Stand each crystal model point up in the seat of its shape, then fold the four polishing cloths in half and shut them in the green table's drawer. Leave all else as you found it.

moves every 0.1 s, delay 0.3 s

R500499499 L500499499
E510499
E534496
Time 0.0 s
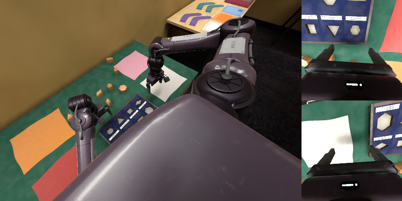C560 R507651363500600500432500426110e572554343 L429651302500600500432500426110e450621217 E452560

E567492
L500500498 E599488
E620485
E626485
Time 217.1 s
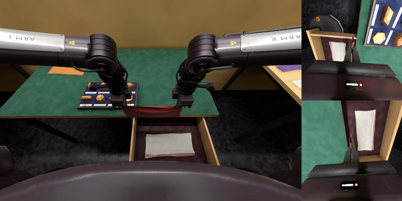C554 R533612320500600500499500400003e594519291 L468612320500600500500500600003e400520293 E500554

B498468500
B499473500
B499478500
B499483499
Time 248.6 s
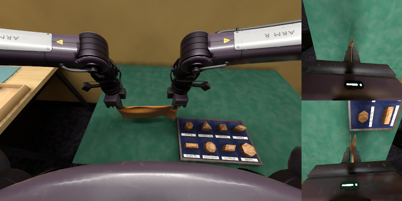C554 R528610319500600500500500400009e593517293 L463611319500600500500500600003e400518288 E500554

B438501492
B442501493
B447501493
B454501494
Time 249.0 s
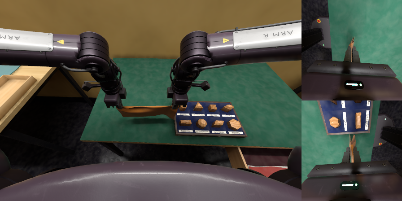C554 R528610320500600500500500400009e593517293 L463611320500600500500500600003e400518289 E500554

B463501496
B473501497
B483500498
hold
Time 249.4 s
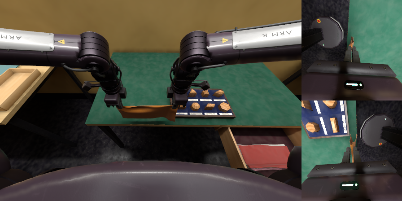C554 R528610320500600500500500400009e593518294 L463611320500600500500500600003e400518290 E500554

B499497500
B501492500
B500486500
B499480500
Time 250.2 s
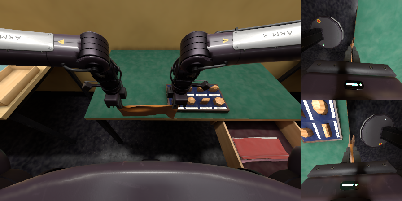C554 R528610319501600500500500400009e594517293 L464611320500600500500500600003e401518289 E500554

B499455500
B498450500
B497446500
B497443501
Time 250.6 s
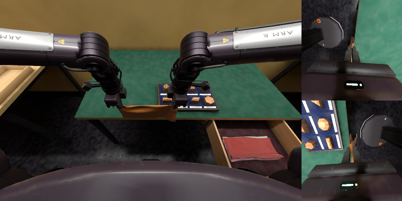C554 R528610320501600500500500400009e593518293 L463611320500600500500500600003e401518289 E500554

B498440501
B498437500
B497435500
B497434500
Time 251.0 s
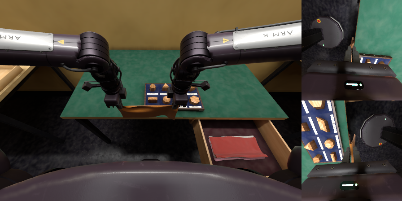C554 R528610320501600500500500400009e593517293 L463611320500600500500500600003e400518289 E500554

B497433500
B497431500
B497431501
B497432501
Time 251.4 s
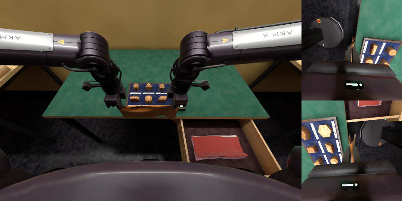C554 R528610320500600500500500400009e593517293 L463611320500600500500500600003e400518289 E500554

B497433500
B498435500
B498436500
B497439500
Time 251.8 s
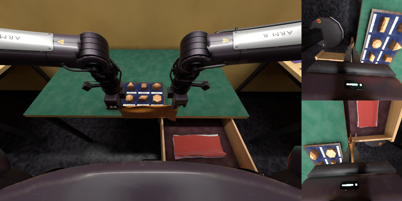C554 R528610320500600500500500400009e593517293 L463611320500600500500500600003e400518289 E500554

B497441501
B498445501
B498448500
B498453500
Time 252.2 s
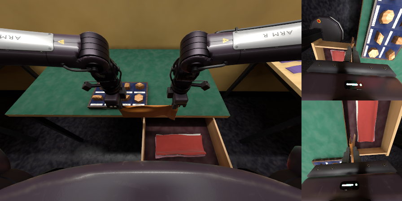C554 R528610320500600500500500400009e593517293 L463611320499600500500500600003e400518289 E500554

B498457500
B499462500
B499467500
B499472500
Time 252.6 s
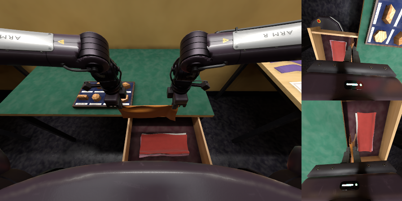C554 R527610320500600500500500400009e592517293 L463611320499600500500500600003e399518289 E500554

B499477500
B499483501
B499489501
hold
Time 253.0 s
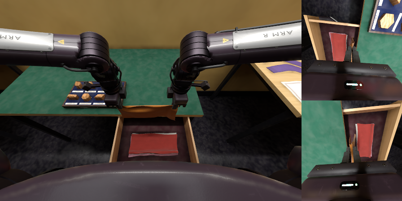C554 R527610320500600500500500400009e592517293 L463611320499600500500500600003e399518289 E500554

hold
hold
hold
hold
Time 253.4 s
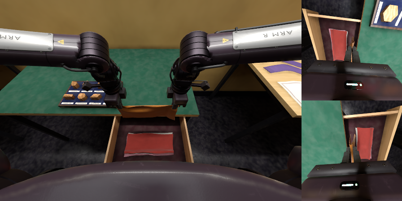C554 R527610320500600500500500400009e592517293 L463611320499600500500500600003e399518289 E500554

hold
hold
hold
hold
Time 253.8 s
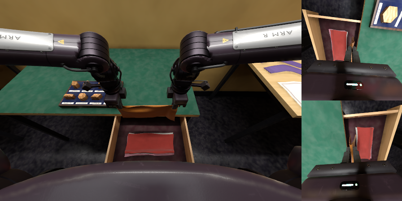C554 R528610320500600500500500400009e593517293 L463611320500600500500500600003e400518289 E500554

hold
hold
hold
hold
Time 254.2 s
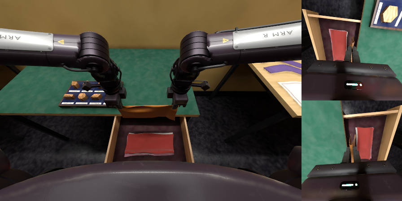C554 R528610320500600500500500400009e593517293 L463611320500600500500500600003e400518289 E500554

hold
R501505498 L501503498
R501511496 L501508497500501500500
R502517494 L502516496
R504522494 L503522494
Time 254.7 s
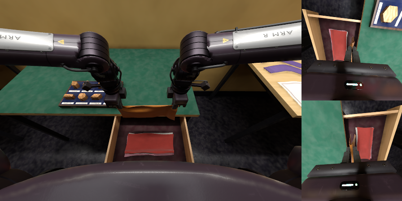C554 R528610320500600500500500400009e593517293 L463611320500600500500500600003e400518289 E500554

R505527493500501501500 L504527493
R504529492 L504529493501501500500
R504529492e499513507 L504529493e506513510
R504528493 L503528494e507512510
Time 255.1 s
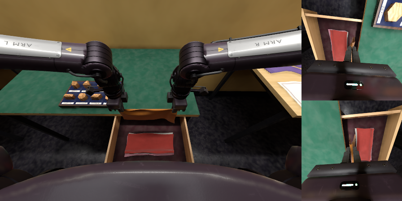C554 R529618318501600500500500400009e593521295 L464618318500600499500501600003e401521292 E500554

R502527494 L502526496e507514510
R501525496 L502525497e505514509
R501523498 L501523498e505513508
R501521498 L500521498e505512507
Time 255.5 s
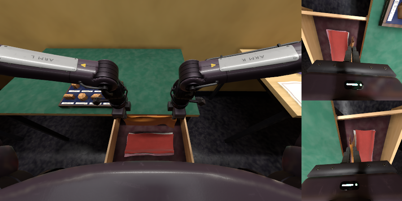C554 R530631315500600500499500400009e594527297 L466631316499600500501500600003e404527296 E500554

R500519496 L500519496
R500517494 L500517494e499516504
R500514493 L500515492e495520502
R500512491 L499513491
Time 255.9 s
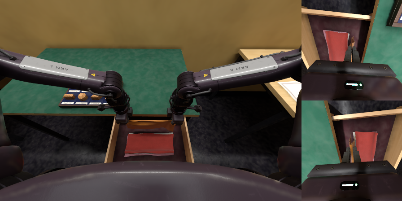C554 R531642314500600500499500400009e592533300 L466642315499600500501500600003e406533300 E500554

R500511488 L499511489
R500511488e501513502 L500510488
R500510488e503517501 L500509488
R501509487e503516500 L500509487
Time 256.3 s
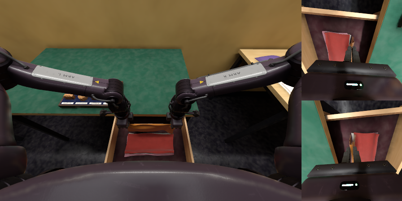C554 R531649311500600500499500400009e591538302 L466649312500600500501500600003e405539301 E500554

R500509487e500509501 L500509486
R500509487e498507502 L500509487e496512499
R499508486 L500508486e494518498
R499507486 L500508486e496514498
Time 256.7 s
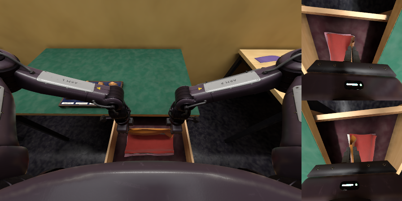C554 R531654306500600500499500400009e593544302 L466654307500600500501500600003e405543301 E500554

R500507486 L500508486
R501507486 L500507486
R500507486 L500506486
R500508485 L499507486
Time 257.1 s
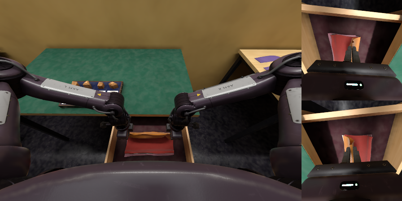C554 R530657301500600500499500400009e592546303 L466657301500600500501500600003e404548301 E500554

R500508486e496504503 L499508485
R500508486e496506501 L500508485
R500508486e501513499 L500508486
R500508485e504518497 L500508486
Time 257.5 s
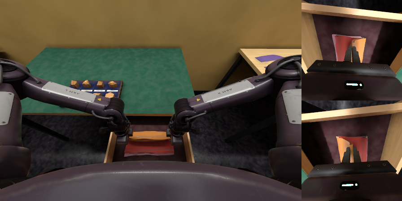C554 R530660295500600500499500400009e592549303 L466659296500600500501500600003e404550301 E500554

R500507486e502515498 L500507486e495515496
R500507486e499512499 L500507486e492520493
R500507486 L499507485
R500507485 L500508486
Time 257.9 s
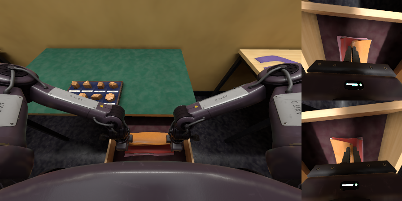C554 R530665289500600500499500400009e592556303 L466665289500600500501500600003e405554302 E500554

R500507486 L500508486
R500508486e499513498 L500507486
R500507487e502516495 L500506487
R500506489e503514495 L500506489e496511496
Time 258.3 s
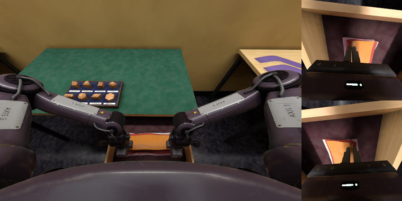C554 R530668283500600500499500400009e591560303 L466668284500600500501500600003e404562300 E500554

R500504491e501509497 L500504492e494512493
R500502494 L499503494e495509495
R500501497
hold
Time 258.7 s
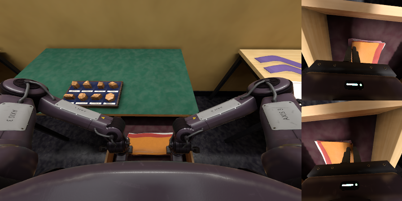C554 R530672277500600500499500400009e591566301 L465671278500600500501500600003e404566299 E500554

hold
hold
hold
hold
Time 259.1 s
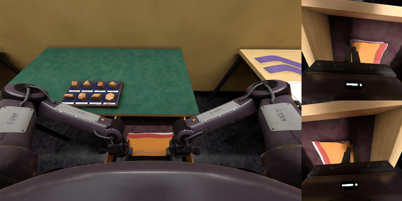C554 R530672276500600500499500400009e592568301 L465672277500600500501500600003e403568298 E500554

R499499500
L499499499
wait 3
R501500499500500500511 L500500499500500500517
hold
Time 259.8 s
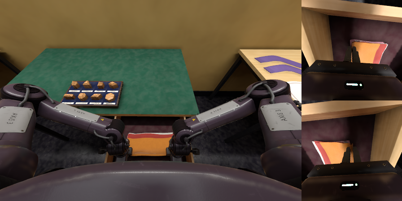C554 R530672276500600500499500400009e591568301 L465672277500600500501500600003e402568298 E500554

hold
hold
hold
hold
R499499498500500500520 L500499499500500500520
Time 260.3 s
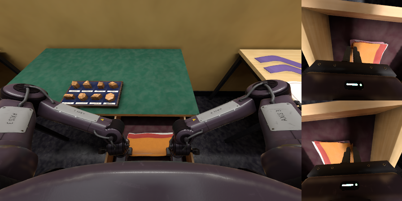C554 R530672276500600500499500400013e592568301 L465672277500600500501500600016e402568298 E500554

R499499497 L500499498
R500499495 L501499496
R500498494 L500499493
R500497493 L500497492
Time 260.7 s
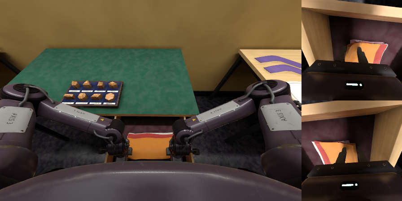C554 R530672276500600500499500400040e591568301 L465672277500600500501500600040e402568298 E500554

R500497492 L500496491
R500496491 L500495492
R500494492 L500494493
R500492493 L500492493
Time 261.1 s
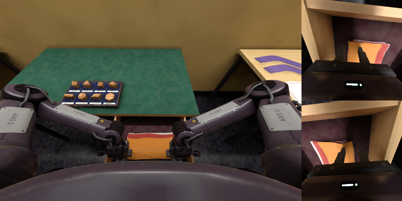C554 R530671273500600500499500400040e591568301 L465671274500600500501500600040e402569298 E500554

R500491493 L500491492
R500489493 L500489493
R500485493 L500486494
R500481496 L500481496
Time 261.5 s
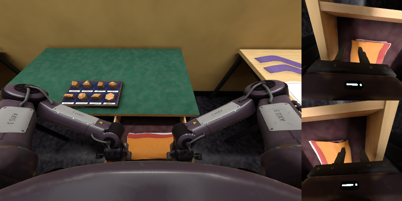C554 R530669270500600500499500400040e591568301 L465668271500600500501500600040e403568298 E500554

R500476501 L501476501
R500479502 L500479502
R500490501 L500490501
hold
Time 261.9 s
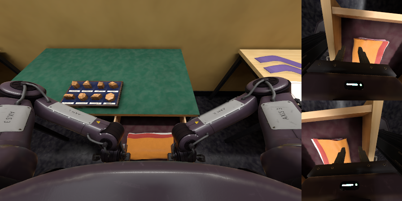C554 R530661268499600500499500400040e590566302 L465661269500600500501500600040e403566299 E500554

hold
hold
R500498499e498495501 L500498499
R500493499e497490502 L500492499e500490500
R500486499e499485501 L500485499e500483500
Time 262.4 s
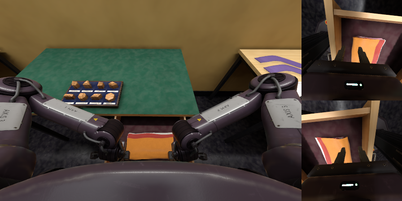C554 R530657269500600500499500400040e590562303 L465657270500600500501500600040e403563299 E500554

R500479499e500481500 L500480499e499479500
R500475499e501479500 L501476499e499478500
R500478499e501480500 L501478499e499479500
R500481499e500481500 L500481499e499480499
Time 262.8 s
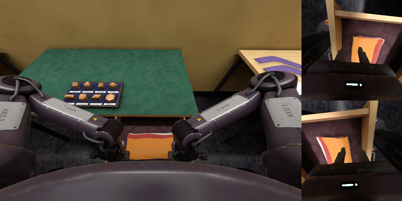C554 R530657269500600500499500400040e590561303 L465657270500600500501500600040e403562300 E500554

R500481499e500481500 L500481499e499481499
R500481500e501481500 L500480499e499480499
R500481499e501481500 L500481498e499481499
R500481499e500481500 L500482499e499481499
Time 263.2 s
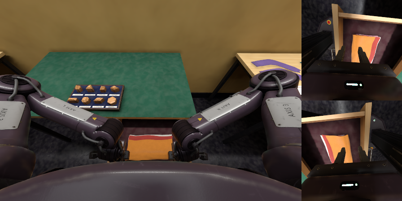C554 R530656269500600500499500400040e590560304 L465656270500600500501500600040e403561300 E500554

R500481499e500482500 L500482499e499481499
R500482499e501483499 L500482499e499481499
R500482499e501482499 L501481499e499481499
R500485499e500482499 L501484499e499482499
